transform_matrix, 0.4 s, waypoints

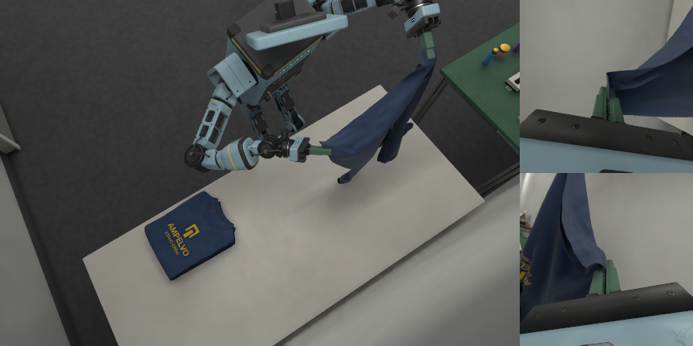R 542 -228 509, 78 59 20, 36 -69 63, 3. L 590 72 783, 81 -46 -36, -32 18 -93, 3. Base. Camera 804 -687 1623, -30 20 -93, 66 75 -5
right matrix: -0.508 0.356 0.784 0.542 0.426 -0.688 0.588 -0.228 0.749 0.633 0.198 0.509; gripper: 0.003
left matrix: -0.491 -0.320 0.810 0.590 -0.871 0.175 -0.458 0.072 0.005 -0.931 -0.365 0.783; gripper: 0.003
base: 0.000 0.000 0.000

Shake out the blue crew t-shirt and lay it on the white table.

right matrix: -0.486 0.301 0.820 0.522 0.607 -0.559 0.565 -0.244 0.629 0.772 0.090 0.567; gripper: 0.000
left matrix: -0.541 -0.300 0.786 0.597 -0.841 0.191 -0.506 0.092 0.002 -0.935 -0.355 0.785; gripper: 0.000
